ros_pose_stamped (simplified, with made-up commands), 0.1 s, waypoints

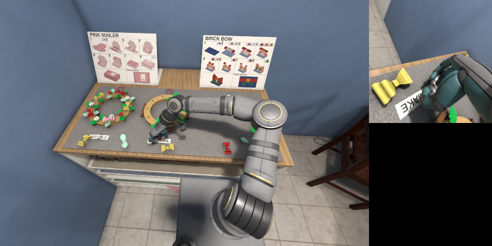R 338 301 899, 0 0 -100, -46 89 0, 10, tips 14 24 91, 15 56 92, 5 36 62. Base. Camera 12 163 1503, 58 3 -81, 6 -100 0
pose: {position: {x: 0.3381, y: 0.3009, z: 0.8994}, orientation: {x: 0.235, y: -0.972, z: 0.002, w: 0.002}}
gripper: {position: 0.0096}
thumb: {thumb_x: 0.0140, thumb_y: 0.0237, thumb_z: 0.0908}
index: {index_x: 0.0145, index_y: 0.0556, index_z: 0.0915}
middle: {middle_x: 0.0052, middle_y: 0.0362, middle_z: 0.0621}
base: {forward: 0.0000, left: 0.0000, turn_left: 0.000}

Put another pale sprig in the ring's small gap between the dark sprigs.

pose: {position: {x: 0.3390, y: 0.3007, z: 0.8995}, orientation: {x: 0.233, y: -0.972, z: 0.000, w: 0.002}}
gripper: {position: 0.0100}
thumb: {thumb_x: 0.0141, thumb_y: 0.0229, thumb_z: 0.0909}
index: {index_x: 0.0140, index_y: 0.0548, index_z: 0.0913}
middle: {middle_x: 0.0052, middle_y: 0.0363, middle_z: 0.0617}
base: {forward: 0.0000, left: 0.0030, turn_left: 0.000}
